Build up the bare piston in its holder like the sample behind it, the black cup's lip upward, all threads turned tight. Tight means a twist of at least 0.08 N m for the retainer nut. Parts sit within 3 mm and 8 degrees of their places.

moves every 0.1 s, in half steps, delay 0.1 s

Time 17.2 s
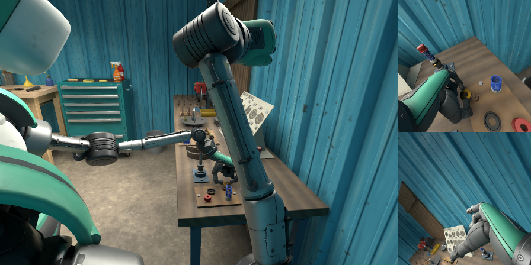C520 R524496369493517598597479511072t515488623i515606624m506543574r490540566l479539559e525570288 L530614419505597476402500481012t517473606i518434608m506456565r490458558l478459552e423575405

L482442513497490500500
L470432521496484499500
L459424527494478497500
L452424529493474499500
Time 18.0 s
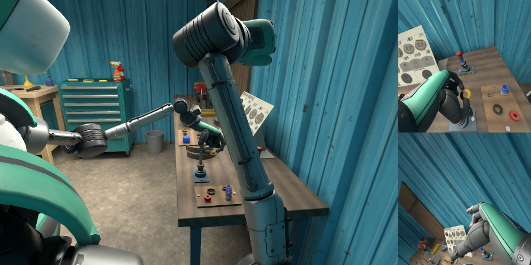C520 R524496369493517598597479511072t515488623i515606624m506543574r490540566l479539559e525570288 L516587429514595473410501456012t517473606i518434608m506456568r490459560l479459554e409571415

L449486535496488499500m500500498l500500499
L467494524497492500500i500504498
L484498512499496501500t499498499i500503499
Lm500500501r500501501l501500501
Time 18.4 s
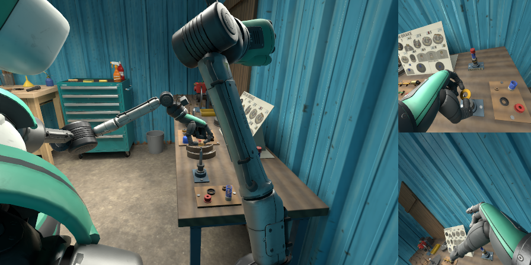C520 R524496369493517598597479511072t515488623i515606624m506543574r490540566l479539559e525570288 L505583436518594471415500448012t517473606i518434608m506456566r490458559l478459553e399571418

hold
Lt500498499m500501502
hold
hold
L504508504
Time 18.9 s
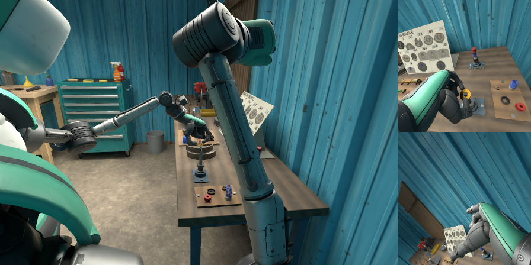C520 R524496369493517598597479511072t515488623i515606624m506543574r490540566l479539559e525570288 L504583436518594471415500447012t517473606i517434608m506456568r490459560l479459554e399571418

L507518510
L506524508
L504528504
L501530501
